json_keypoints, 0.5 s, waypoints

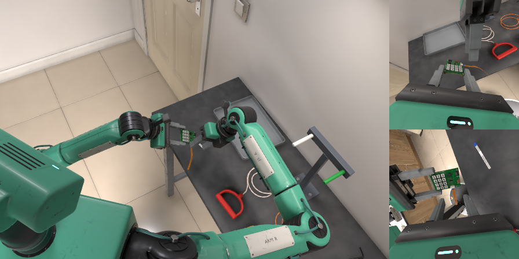R 529 -236 157, -14 57 -81, 38 -73 -57, 47. L 549 -167 161, 39 -68 -63, -92 -24 -31, 49. Camera -52 -297 1159, 54 8 -84, 21 -98 5
{"right": {"points": [545.4, -304.4, 254.7, 516.0, -212.3, 176.3, 541.5, -260.6, 138.2]}, "left": {"points": [503.0, -86.3, 236.0, 517.6, -175.8, 150.2, 581.1, -159.2, 171.5]}}

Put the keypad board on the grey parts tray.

{"right": {"points": [487.1, -312.7, 233.5, 513.7, -189.4, 194.3, 556.0, -268.3, 129.9]}, "left": {"points": [502.8, -86.3, 236.2, 522.0, -174.6, 151.9, 576.3, -160.5, 170.1]}}
